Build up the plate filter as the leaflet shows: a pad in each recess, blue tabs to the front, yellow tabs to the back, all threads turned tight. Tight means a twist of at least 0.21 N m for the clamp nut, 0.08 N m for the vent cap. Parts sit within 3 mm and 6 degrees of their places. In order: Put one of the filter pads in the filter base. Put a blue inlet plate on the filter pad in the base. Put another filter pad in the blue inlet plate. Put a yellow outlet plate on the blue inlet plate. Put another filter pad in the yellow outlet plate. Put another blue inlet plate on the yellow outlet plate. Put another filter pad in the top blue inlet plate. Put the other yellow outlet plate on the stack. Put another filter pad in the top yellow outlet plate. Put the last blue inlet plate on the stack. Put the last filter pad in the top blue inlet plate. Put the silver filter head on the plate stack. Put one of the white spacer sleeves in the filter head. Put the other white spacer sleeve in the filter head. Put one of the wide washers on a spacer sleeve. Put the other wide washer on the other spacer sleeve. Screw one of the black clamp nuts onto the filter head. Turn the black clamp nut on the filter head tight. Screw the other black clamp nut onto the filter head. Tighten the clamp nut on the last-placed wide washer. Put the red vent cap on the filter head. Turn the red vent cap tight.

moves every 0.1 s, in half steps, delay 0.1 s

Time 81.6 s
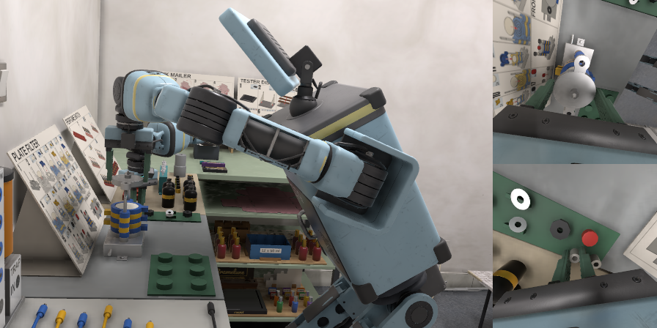C512 R427621617500600501431500428017e477563675 L433581551500600500599500514075e483530493

L500518500
L500526500
L500532500
L500538500
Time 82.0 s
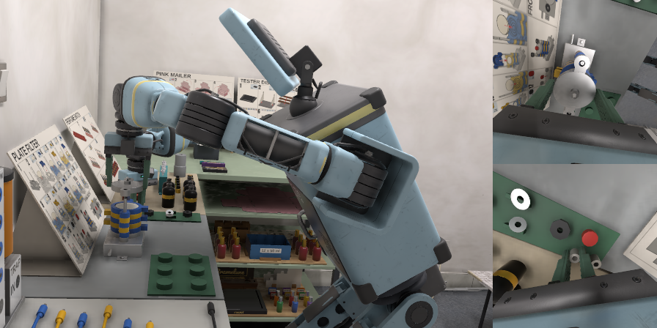C512 R427621617500600501431500428017e477563675 L433585551500600500599500514075e483532492

L500548500
L500558500
L500560500
L498520501
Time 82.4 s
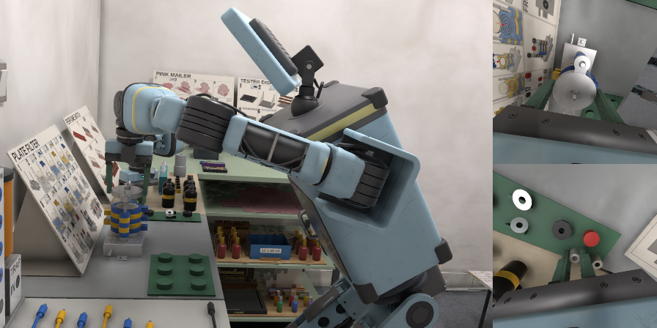C512 R427621617500600501431500428017e477563675 L433592551499600500599501514076e482535491

hold
hold
hold
L499500498500500500513
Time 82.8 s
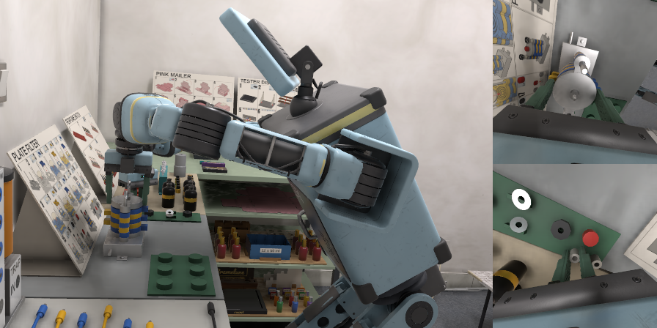C512 R427621617500600501431500428017e477563675 L433595551499600500599501514075e482537491

hold
L500500500
hold
R499500498 L500498500
